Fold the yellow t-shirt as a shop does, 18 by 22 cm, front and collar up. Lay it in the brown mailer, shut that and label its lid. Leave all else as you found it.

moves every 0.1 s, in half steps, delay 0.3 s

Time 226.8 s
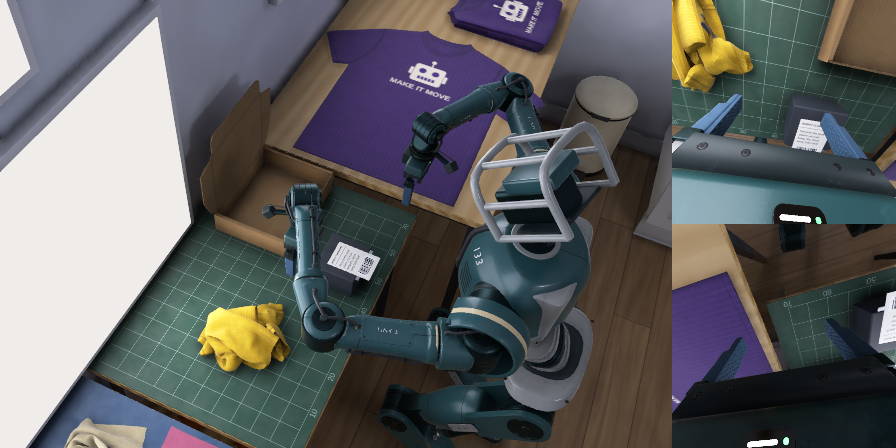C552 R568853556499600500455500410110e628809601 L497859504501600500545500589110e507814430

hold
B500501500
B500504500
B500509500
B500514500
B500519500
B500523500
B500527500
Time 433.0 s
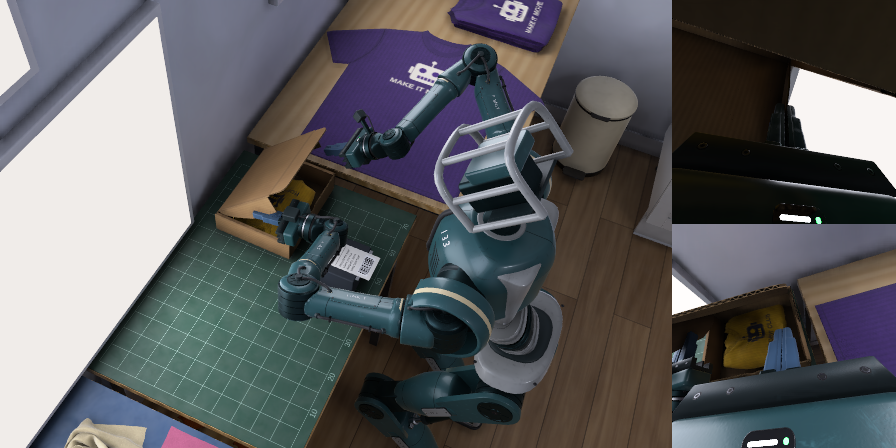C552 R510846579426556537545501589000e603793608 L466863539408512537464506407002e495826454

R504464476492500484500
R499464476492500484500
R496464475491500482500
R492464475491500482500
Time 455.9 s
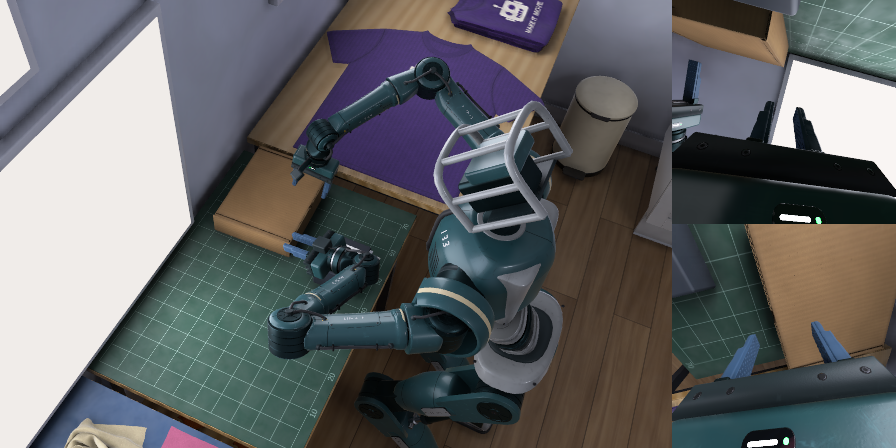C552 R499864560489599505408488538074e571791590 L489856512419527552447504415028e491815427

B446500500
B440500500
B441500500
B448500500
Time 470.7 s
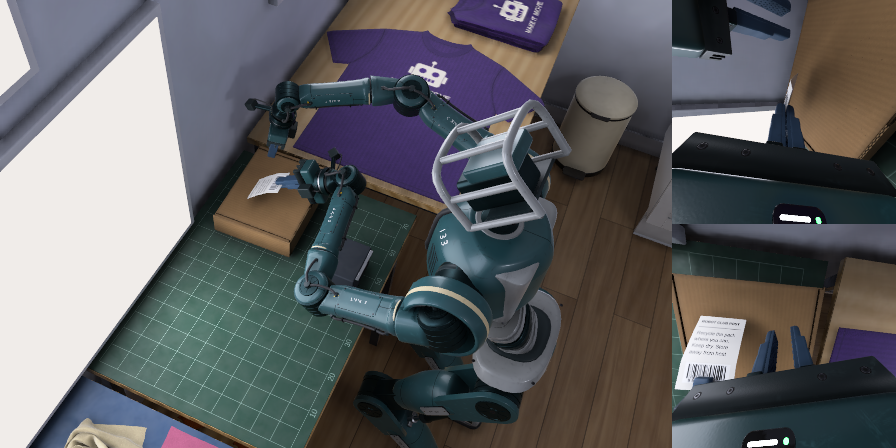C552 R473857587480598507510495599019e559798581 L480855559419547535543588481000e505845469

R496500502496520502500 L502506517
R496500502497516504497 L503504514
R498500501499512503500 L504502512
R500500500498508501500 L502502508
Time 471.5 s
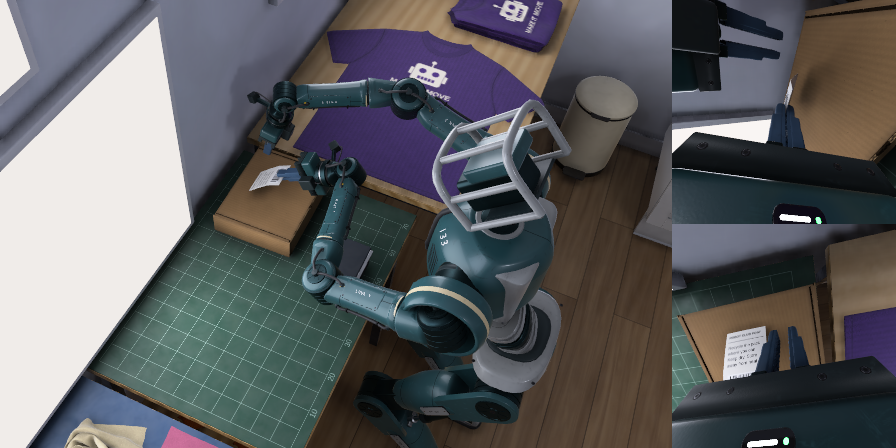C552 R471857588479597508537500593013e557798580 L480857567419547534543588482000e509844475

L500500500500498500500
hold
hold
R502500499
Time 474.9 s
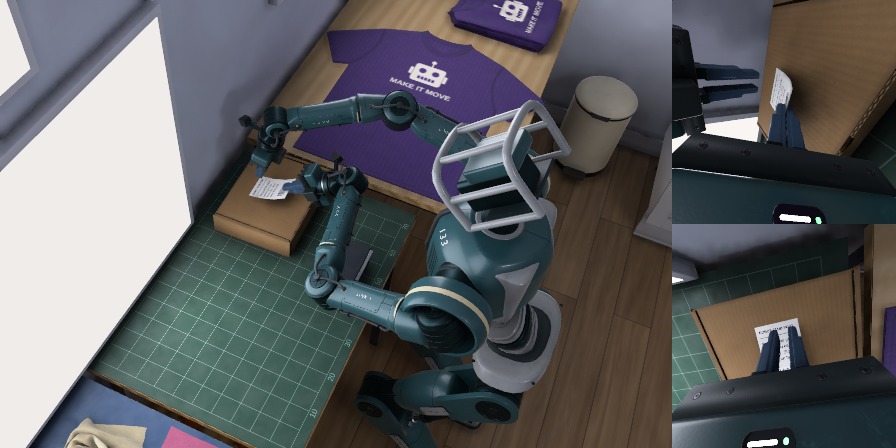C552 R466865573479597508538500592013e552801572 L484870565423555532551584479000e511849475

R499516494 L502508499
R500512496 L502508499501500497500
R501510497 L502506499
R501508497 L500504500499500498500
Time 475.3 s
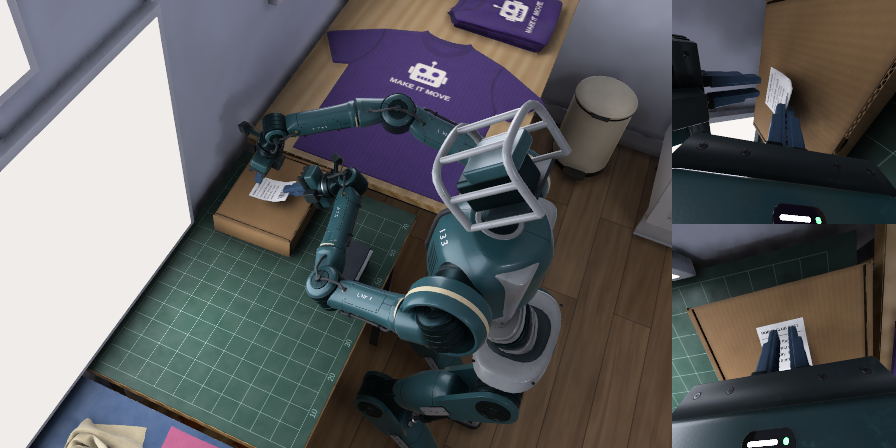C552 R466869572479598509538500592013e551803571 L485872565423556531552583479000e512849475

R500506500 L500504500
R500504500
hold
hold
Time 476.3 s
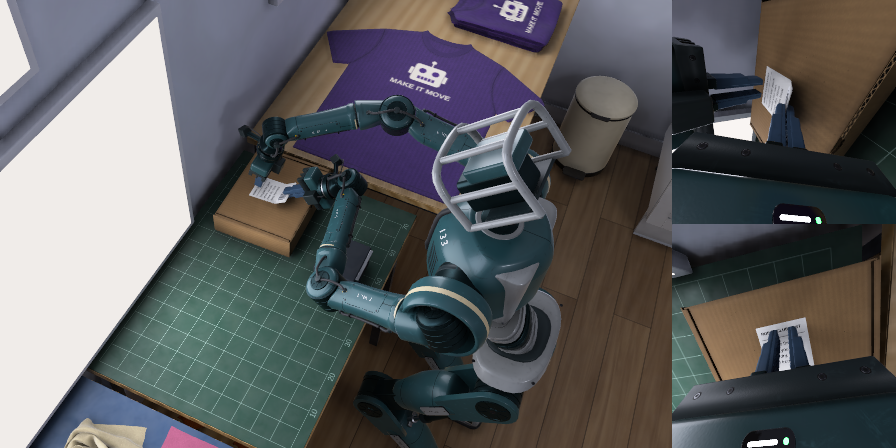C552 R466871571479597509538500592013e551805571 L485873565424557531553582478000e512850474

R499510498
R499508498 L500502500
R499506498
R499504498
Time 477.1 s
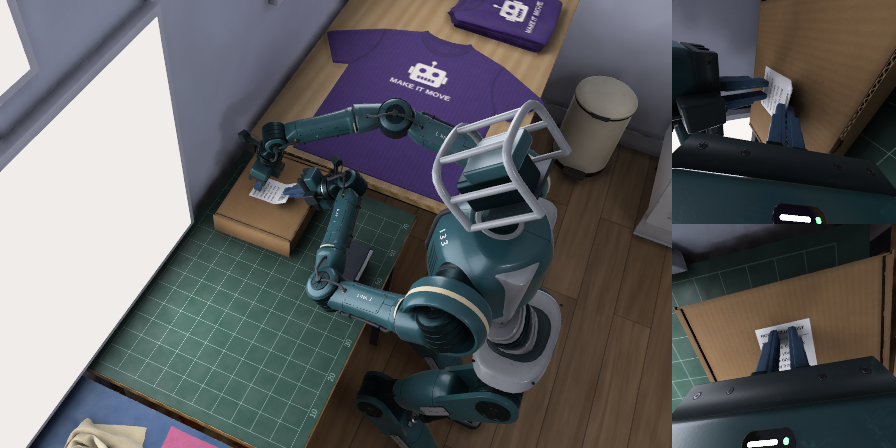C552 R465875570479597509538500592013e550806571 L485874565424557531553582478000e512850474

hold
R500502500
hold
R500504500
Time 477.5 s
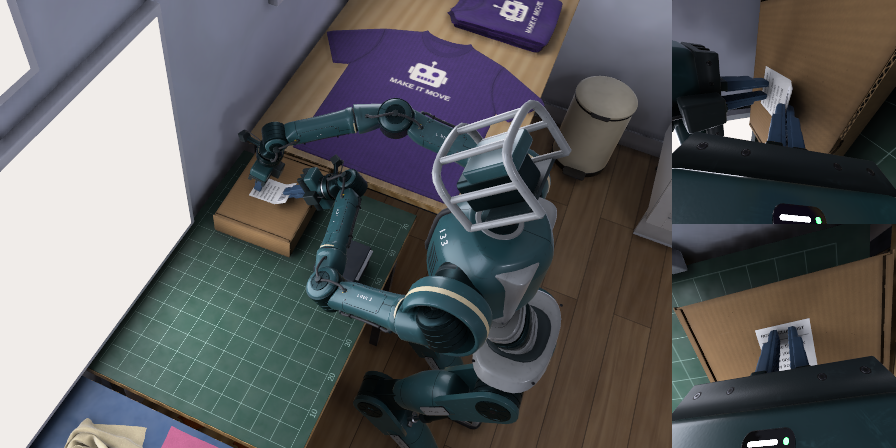C552 R465875570479597509538500592013e550807571 L485874565424557531553582478000e512850474

hold
R500506500
hold
hold
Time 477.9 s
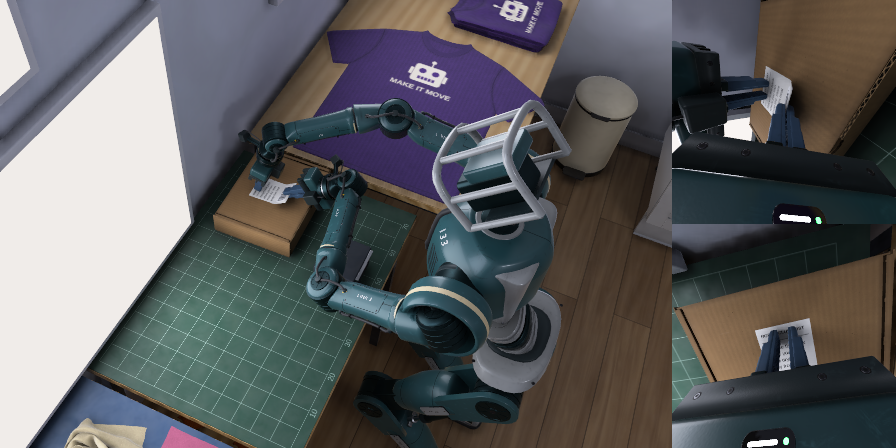C552 R465875570479597509538500592013e550807571 L485874565424557531553582478000e512850474

L500498500500500500514
L500494500
L500492500
L502492499
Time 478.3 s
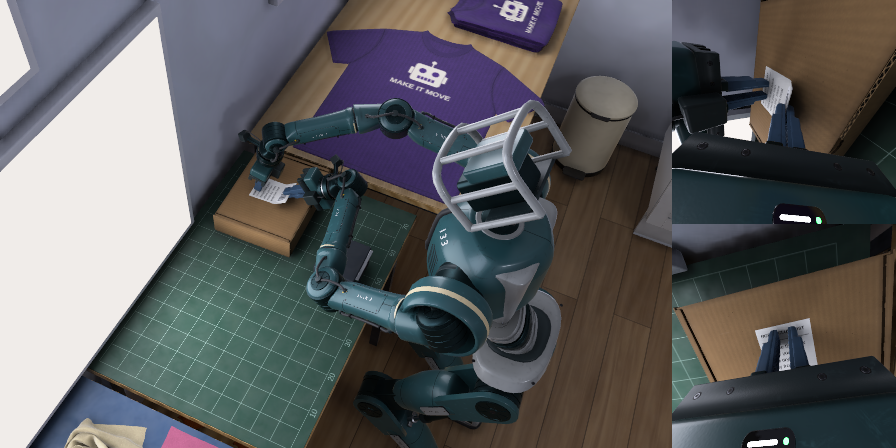C552 R465875570479597508538500592013e550807571 L485874565424557531553582478000e512850474

hold
L502498499
L504498498
L508498498
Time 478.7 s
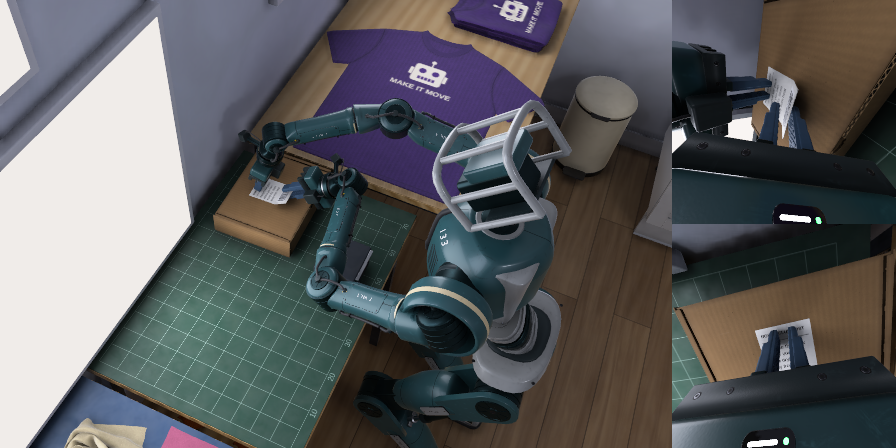C552 R465875570479597508538500592013e550807571 L485872565424557531553582479014e512850474

L512498496
L515496495499500498503
L517494494
L521492492500500500504
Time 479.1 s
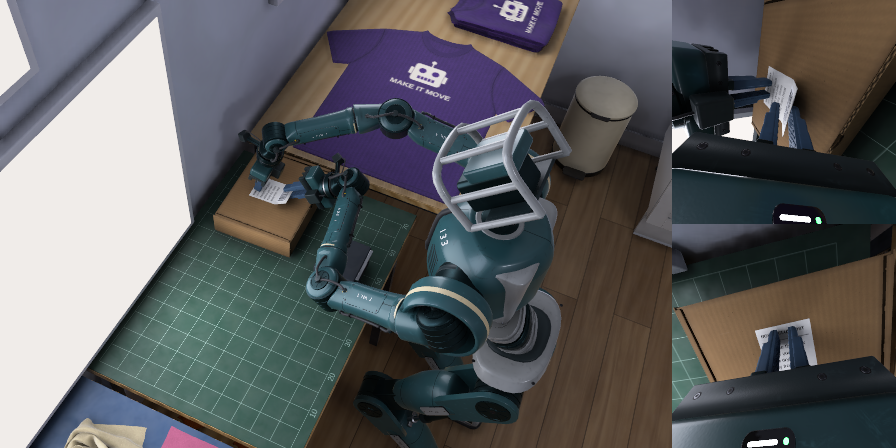C552 R465875570479597508538500592013e550807571 L486872565424557531553582479014e512850474

L524490490
L524486486501502502510
L520482477
L514478466501504502511
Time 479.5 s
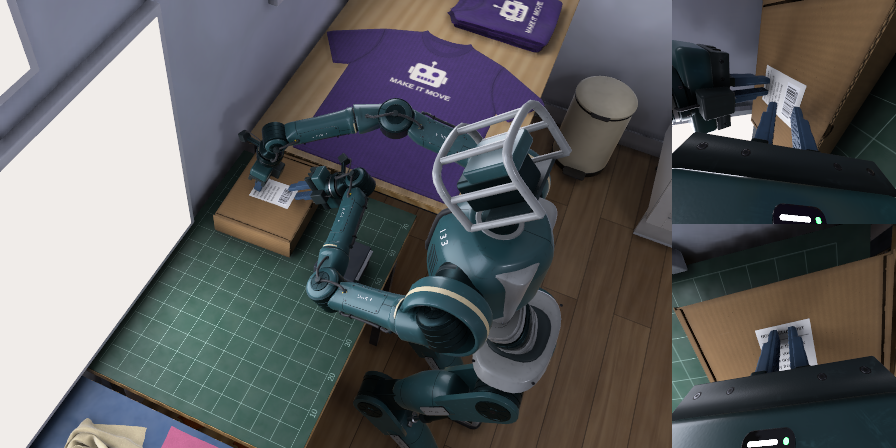C552 R465875570479597508538500592013e550807571 L491870563424557531553582478021e512850474

L508476458502504504500
L504478453502506504510
L499480453502506504500
L496482453502506504510
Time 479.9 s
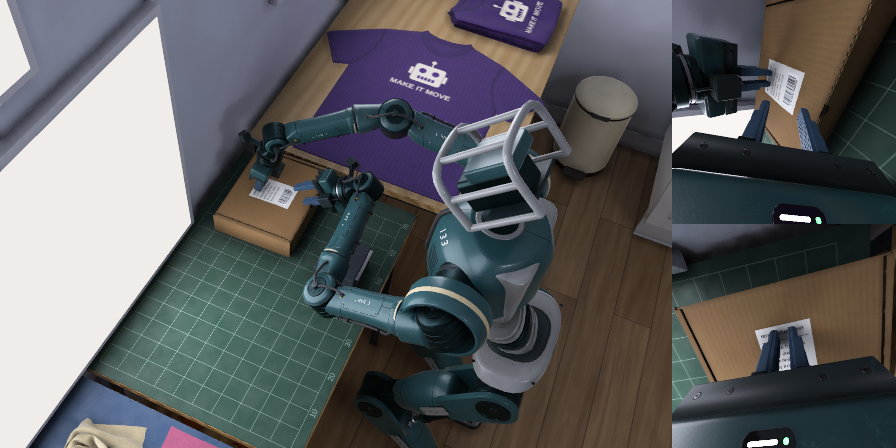C552 R465875570479597508538500592013e550807571 L495866557424556534551583478041e510851471

L495484453502506504500
L494484452502506504510e477494449
L491484451502506504500
L490486449502506504509
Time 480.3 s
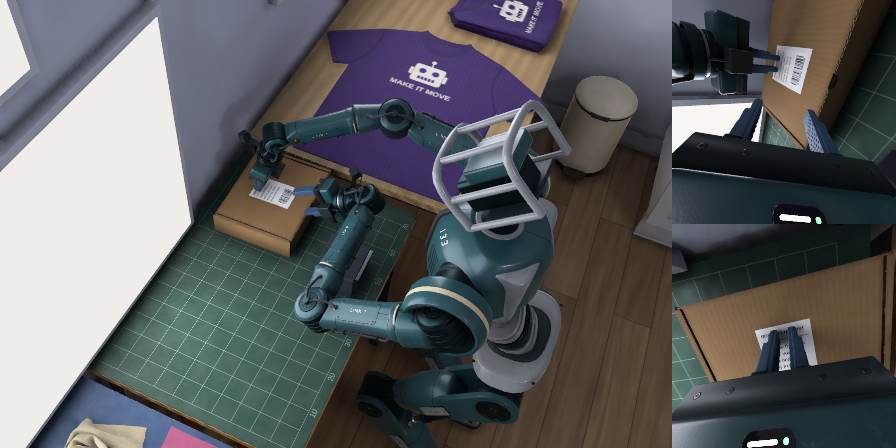C552 R465875570479597508538500592013e550807571 L495861547424553538548585477059e505852462

L488486445503508505500
L485486443503508505509
L484486441503506505500
L482488442502506504510
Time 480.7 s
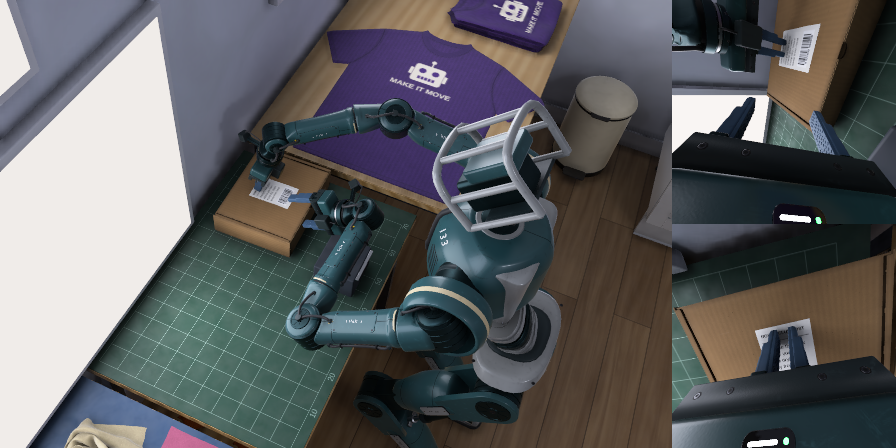C552 R465875570479597508538500592013e550807571 L493858536425550543544586476077e501851450

L478488439502508504500
L478490437502508504508
L477492440502506504500
L477494445502506504505
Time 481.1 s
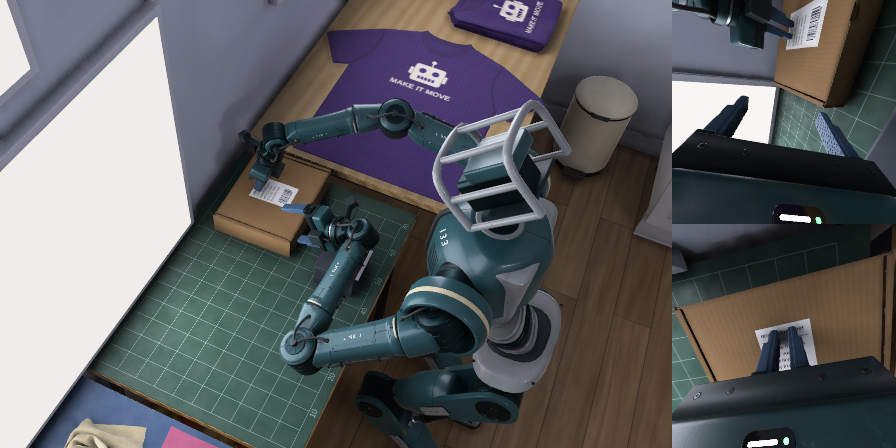C552 R465875570479597508538500592013e550807571 L489855524426547548540588476095e498850435

L478494453502504504500e508476427
L482496460502504504500
L485496470501504502503
L488498477
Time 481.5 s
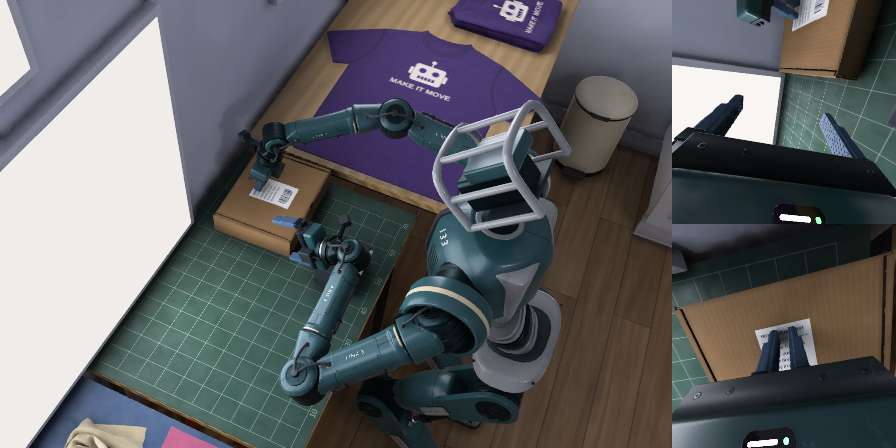C552 R465875570479597508538500592013e550807571 L485853511427544552536590475107e499847416

L494500487
hold
hold
hold
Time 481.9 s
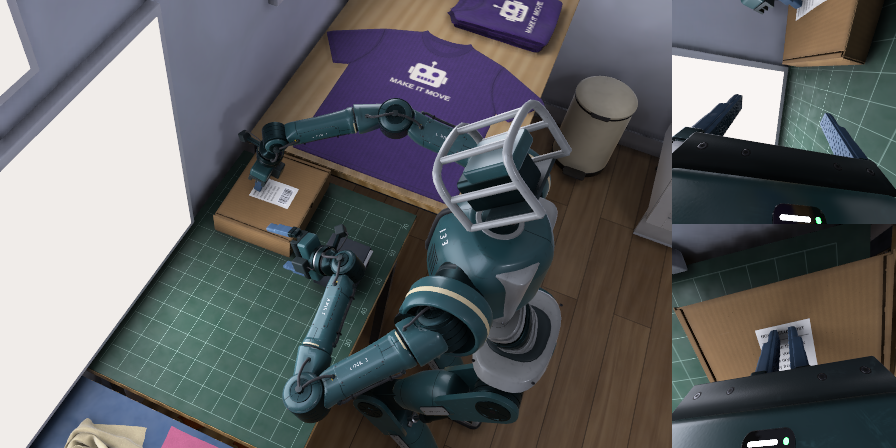C552 R465875570479597508538500592013e550807571 L482853505428543554535590475110e501843405

R500506500500500500511
hold
hold
hold
R499504498500500500511
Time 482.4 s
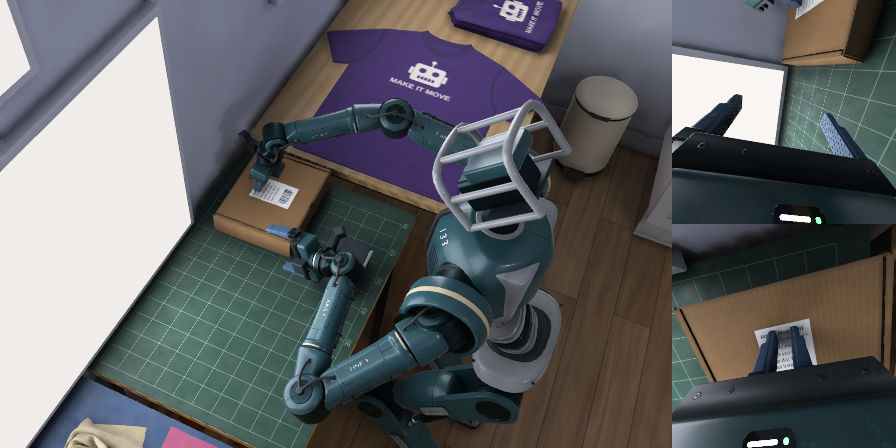C552 R465875571479597508538500592022e550807571 L482853505428543554535590475110e501842404

hold
hold
hold
R499502498500500500512
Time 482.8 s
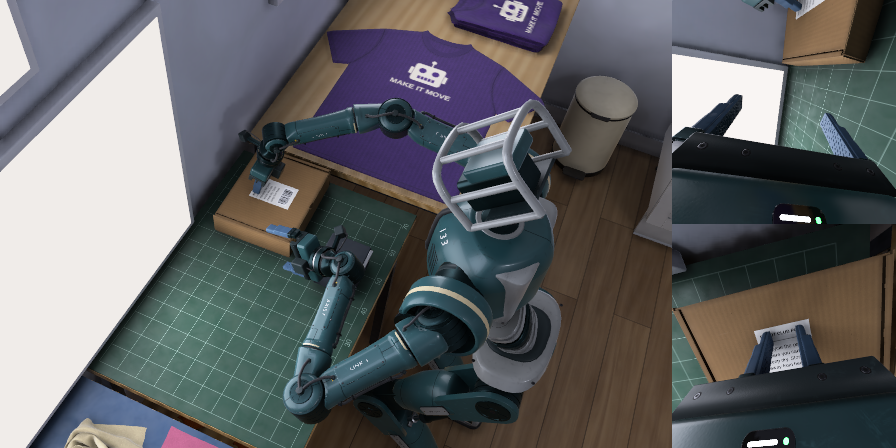C552 R465875571479597509539500592034e550807571 L482853505428543554535590475110e501842404

hold
hold
hold
hold
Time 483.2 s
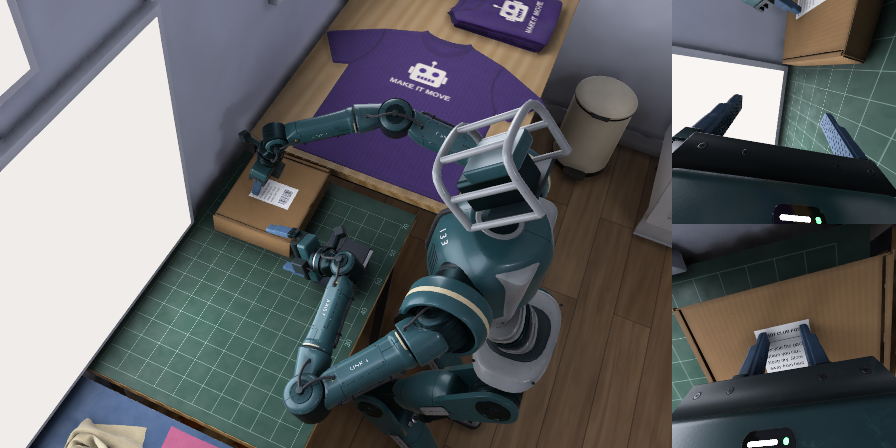C552 R465875571479597508539500592046e550807571 L482853505428543554535590475110e501842404

hold
R502498499500500500493
R504490498
R508484498502500499485
R515484495
R523490493500500500482
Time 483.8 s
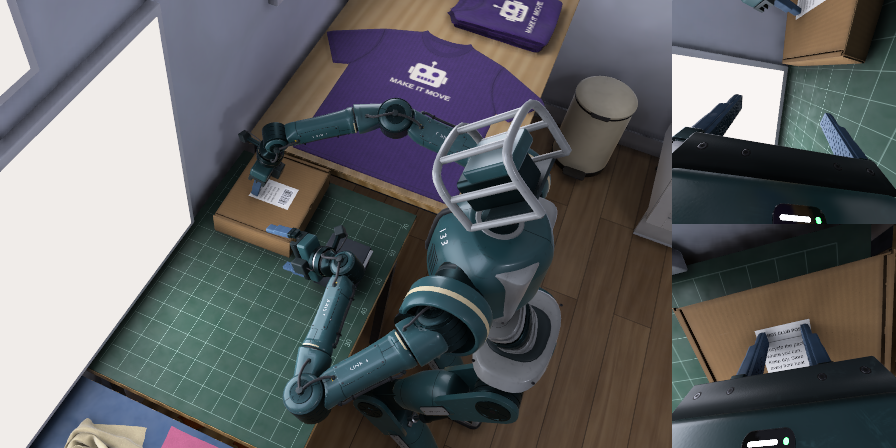C552 R465875570479597508538501592041e550806571 L482853505428543554535590475110e501842404

R529496490
R528500488
R525506487
R519510493
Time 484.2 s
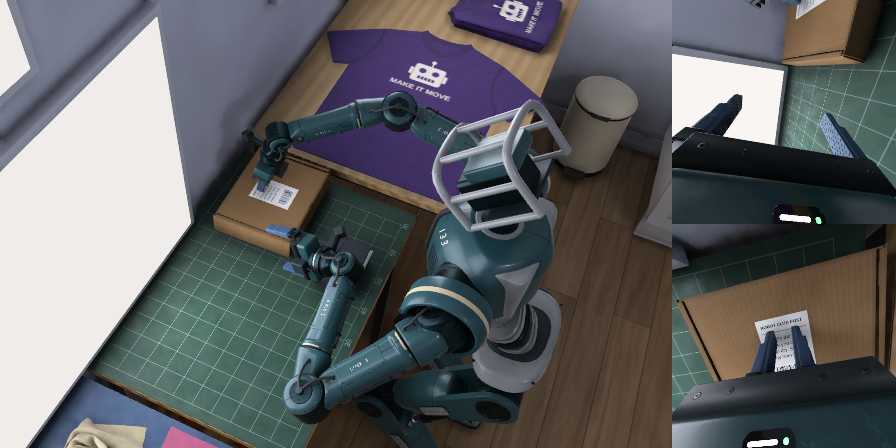C552 R468873569479597509538500592018e553802574 L482853505428543554535590475110e501842404

R512512496
R504510500
R502512499
hold
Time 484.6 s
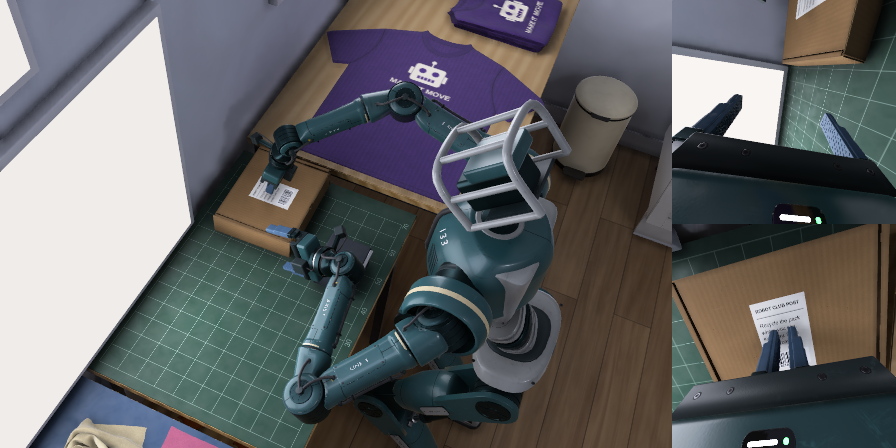C552 R474874567479597509538500592013e556799578 L482853505428543554535590475110e501842404

R500504500
hold
R500502500
hold
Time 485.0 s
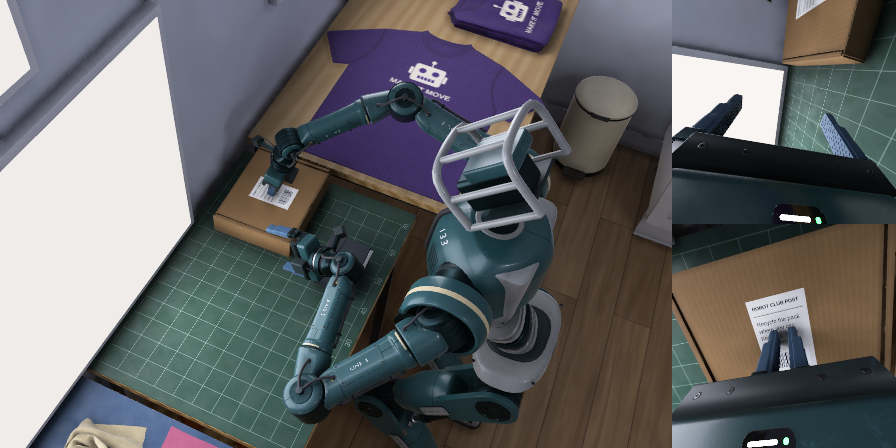C552 R474875567479597509538500592013e556800578 L482853505428543554535590475110e501842404

hold
R500504500
hold
R500506500
R500508500
hold
hold
R500508500500500500512
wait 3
R498508496499498498511
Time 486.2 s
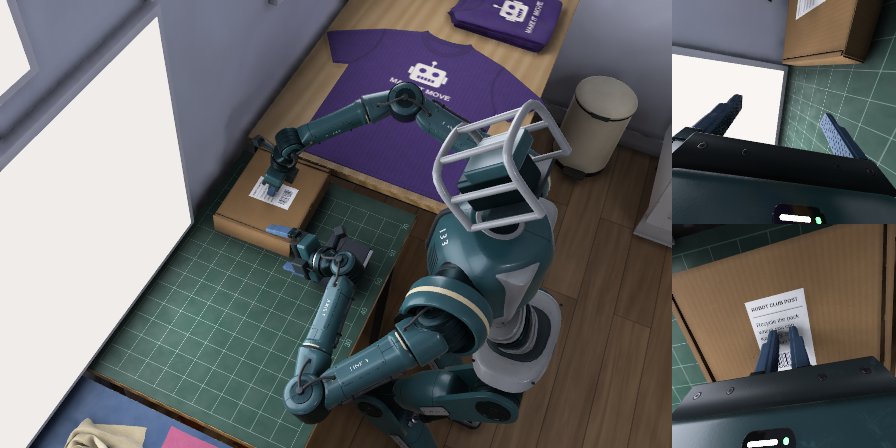C552 R474876567479597509539500592020e556800578 L482853505428543554535590475110e501842404

hold
R498508496500500500500
hold
R501508497500500500512
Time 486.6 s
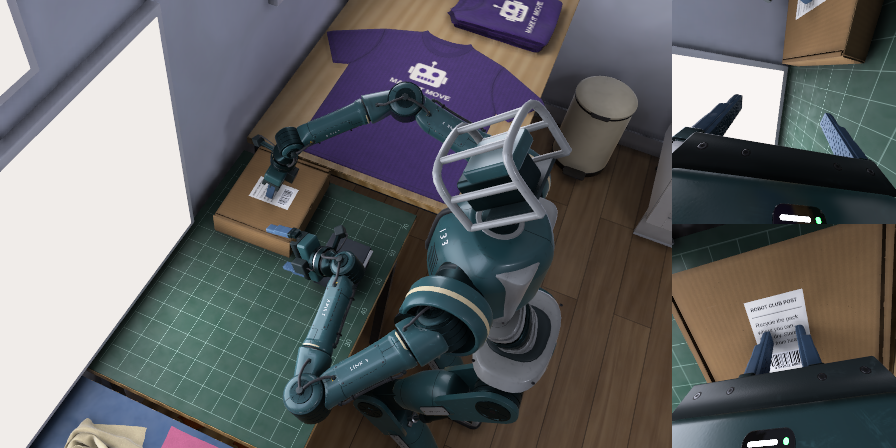C552 R474876567479597509538500592034e556800578 L482853505428543554535590475110e501843404

hold
hold
hold
R498508496
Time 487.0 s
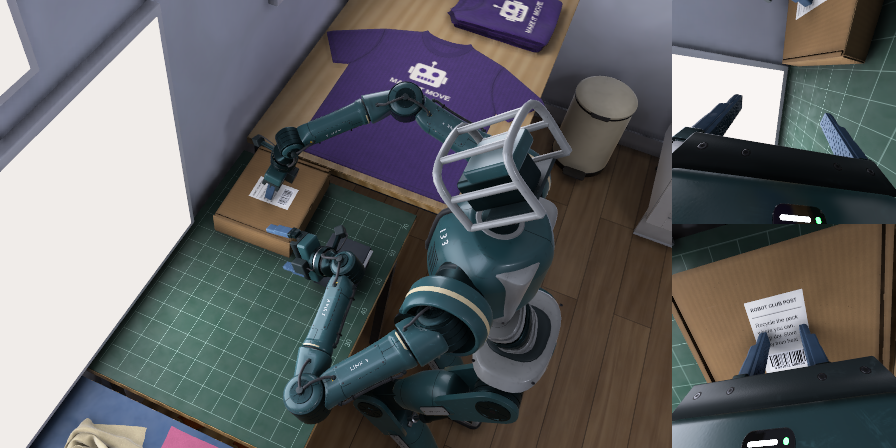C552 R474876567479597509538500592045e556800578 L482853505428543554535590475110e501842404

hold
R500502496500500500494
R502494495
R508488498502500499486
R515482495
R524488490500500500483
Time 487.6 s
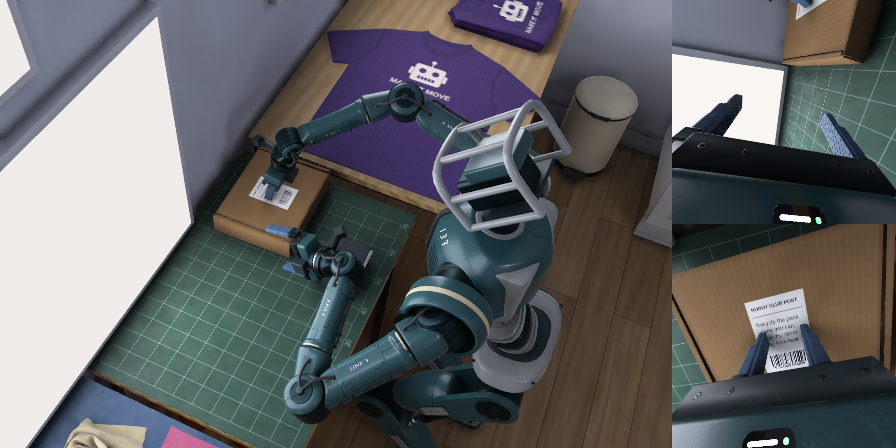C552 R474876567479597508538501592040e556800578 L482853505428543554535590475110e501843404

R528494488
R527500491e513480509
R524506490
R521510492
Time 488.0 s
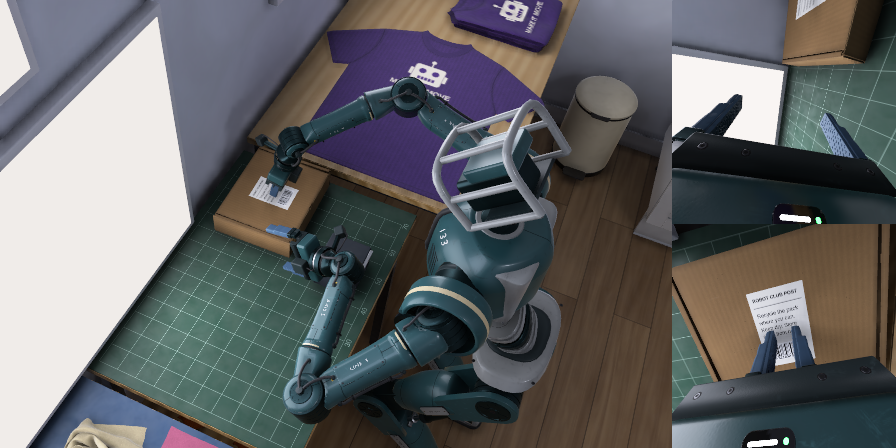C552 R477873565479597509538500592018e558797580 L482853505428543554535590475110e501842404

R513512496
R505514497
R502514499
R500510500
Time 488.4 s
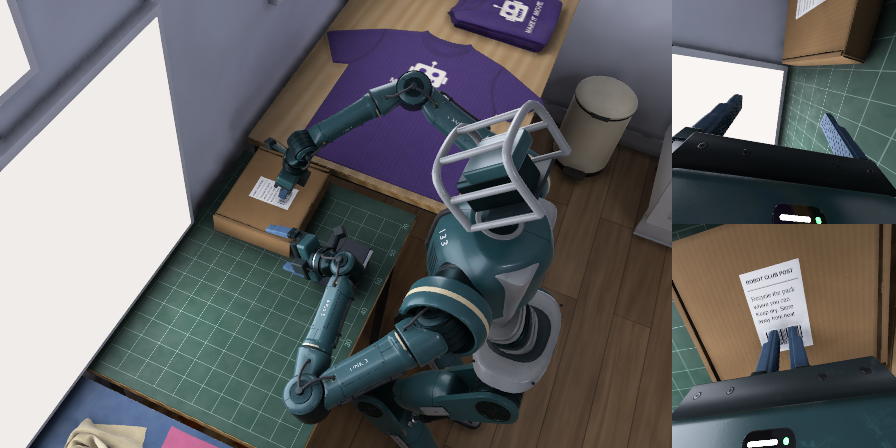C552 R482874563479597509538500592013e560793582 L482853505428543554535590475110e501843404

hold
R500508500499500498511
hold
hold
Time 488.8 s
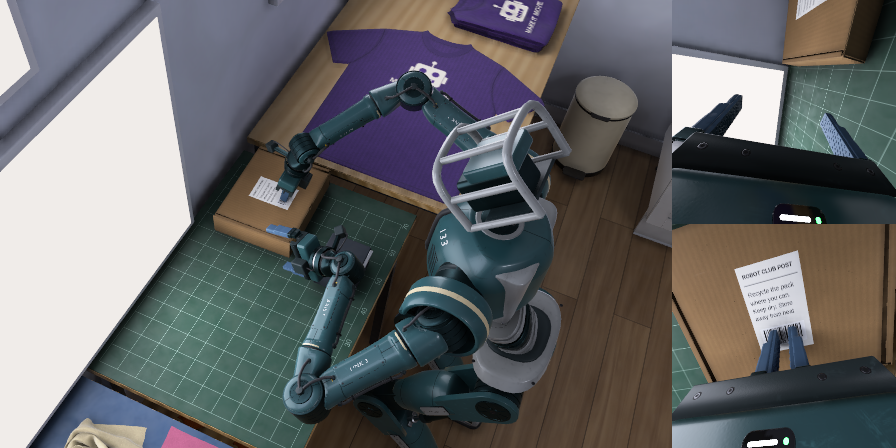C552 R483876563479597509538500592013e560794582 L482853505428543554535590475110e501843404

hold
R501508497500500500512
hold
hold
